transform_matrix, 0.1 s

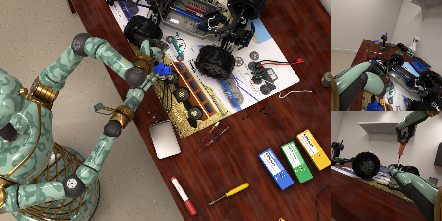R 333 320 775, -21 70 -69, 58 65 48, 25, tips 46 87 63, 22 120 81, 4 129 86. L 411 403 960, 58 59 -56, 77 -62 16, 0, tips 14 -35 103, 15 -41 104, 6 -39 51. Camera 682 -334 2443, -13 34 -93, 95 31 -2
right matrix: -0.785 0.583 -0.211 0.333 0.298 0.653 0.697 0.320 0.544 0.484 -0.686 0.775; gripper: 0.025; thumb: 0.046 0.087 0.063; index: 0.022 0.120 0.081; middle: 0.004 0.129 0.086
left matrix: 0.252 0.771 0.584 0.411 0.524 -0.616 0.588 0.403 0.814 0.158 -0.559 0.960; gripper: 0.000; thumb: 0.014 -0.035 0.103; index: 0.015 -0.041 0.104; middle: 0.006 -0.039 0.051

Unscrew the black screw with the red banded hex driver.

right matrix: -0.782 0.585 -0.216 0.332 0.299 0.656 0.693 0.320 0.547 0.477 -0.688 0.773; gripper: 0.023; middle: 0.002 0.124 0.091
left matrix: 0.249 0.771 0.586 0.412 0.520 -0.617 0.591 0.404 0.817 0.158 -0.555 0.958; thumb: 0.017 -0.066 0.084; index: 0.020 -0.017 0.088; middle: 0.005 -0.038 0.053
